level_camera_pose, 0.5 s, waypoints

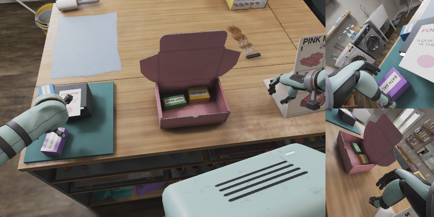R 371 572 412, 0 100 0, -54 0 84, 30, tips 13 18 104, 18 61 105, 4 60 105. L -362 671 319, 7 100 -1, 99 -7 -9, 77, tips 13 5 105, 18 -84 105, 3 -84 105. Base. Camera 1606, 1 84 54, 100 -1 0
R593643353500600500446500584030t500500500i500500500m500500500 L410668330507600499599493491077t500500500i500500500m500500500 B500500500

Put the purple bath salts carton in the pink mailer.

L410677330507600499599493491076
